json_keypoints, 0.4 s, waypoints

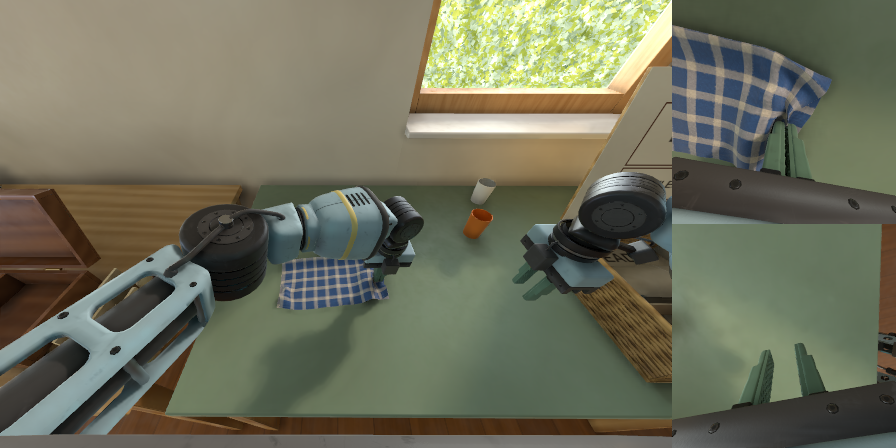R 417 -375 131, -1 0 -100, -100 0 1, 26. L 513 -112 17, 1 6 -100, 7 -100 -6, 2. Base. Head 0 45. Camera 189 0 530, 71 0 -70, 0 -100 0
{"right": {"points": [417.5, -375.5, 251.4, 439.7, -375.0, 131.3, 393.7, -375.0, 131.6]}, "left": {"points": [511.8, -119.6, 136.6, 513.4, -123.1, 16.2, 511.8, -101.4, 17.5]}, "base": [0.0, 0.0, 0.000], "head": [0.001, 0.779]}

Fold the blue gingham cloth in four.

{"right": {"points": [417.3, -375.5, 251.6, 439.6, -375.0, 131.5, 393.6, -374.9, 131.8]}, "left": {"points": [511.6, -114.4, 152.6, 513.2, -117.1, 32.2, 511.8, -97.2, 33.4]}, "base": [-0.1, -0.1, 0.000], "head": [0.004, 0.778]}
